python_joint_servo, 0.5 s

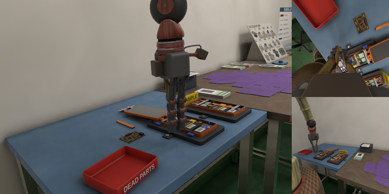R joints -55 11 27 105 0 36 -34, 314 407 856, 0 0 -100, 100 -2 0, 10. Torso joints 145. Base. Camera -174 650 1088, 91 -32 -28, -35 -93 -8
arm.servo_j([-0.961, 0.196, 0.475, 1.839, 0.003, 0.632, -0.589])
arm.gripper.move(0.010)
torso.move(0.145)
base.move(0.000, 0.000, 0.000)

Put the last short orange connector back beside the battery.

arm.servo_j([-0.873, 0.196, 0.482, 1.836, -0.008, 0.630, -0.009])
arm.gripper.move(0.007)
